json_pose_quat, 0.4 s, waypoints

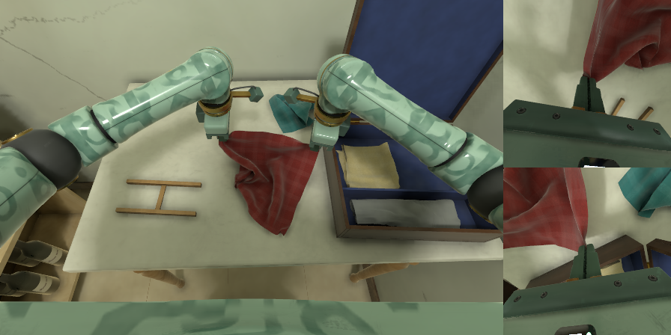R 494 -156 91, 12 -1 -99, 96 -25 11, 2. L 529 74 86, 14 0 -99, -99 0 -14, 2. Base. Head 0 58. Camera 133 0 566, 53 0 -85, 0 -100 0
{"right": {"position": [0.494, -0.156, 0.091], "rotation": [0.038, 0.789, 0.611, 0.045], "gripper": 0.002}, "left": {"position": [0.529, 0.074, 0.086], "rotation": [0.048, -0.705, 0.706, -0.048], "gripper": 0.002}, "base": [0.000, 0.000, 0.000], "head": [0.001, 1.012]}

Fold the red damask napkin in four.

{"right": {"position": [0.488, -0.155, 0.139], "rotation": [0.079, 0.743, 0.660, 0.078], "gripper": 0.003}, "left": {"position": [0.501, 0.085, 0.137], "rotation": [0.083, -0.701, 0.703, -0.084], "gripper": 0.004}}
